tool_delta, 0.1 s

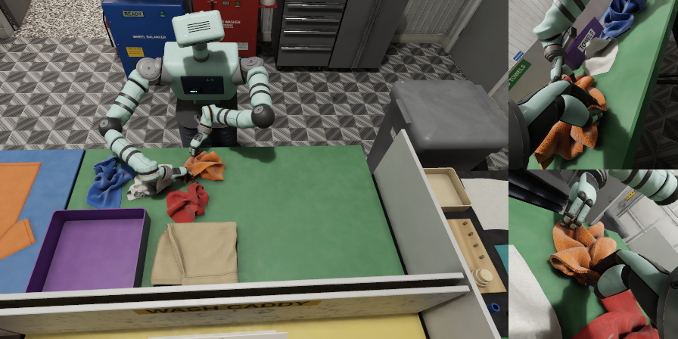R -248 1136 742, 16 98 8, 89 -18 41, 2, tips 14 37 101, 17 52 105, 4 50 105. L -218 1135 886, -7 99 -15, 46 17 87, 0, tips 15 -37 102, 18 -48 104, 3 -45 103. Base. Camera 1953, 4 81 58, 100 -5 0

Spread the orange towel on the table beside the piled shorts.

R499502485504499504498t503526485i499477489m500488494 L497496480495500504500t503472483i498521490m501507497 B500500500
